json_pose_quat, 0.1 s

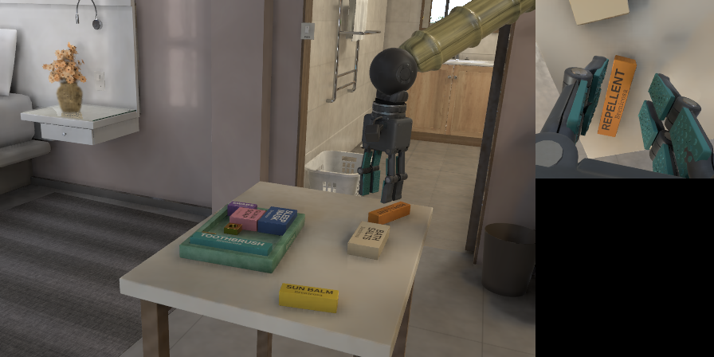R 665 -303 72, 1 1 -100, 90 -44 0, 44. Camera 465 686 394, 39 -87 -30, -91 -42 3
{"arm": {"position": [0.665, -0.303, 0.072], "rotation": [0.000, -0.849, -0.528, -0.005], "gripper": 0.044}}

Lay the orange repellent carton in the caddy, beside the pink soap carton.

{"arm": {"position": [0.659, -0.309, 0.068], "rotation": [0.000, -0.839, -0.545, -0.001]}}
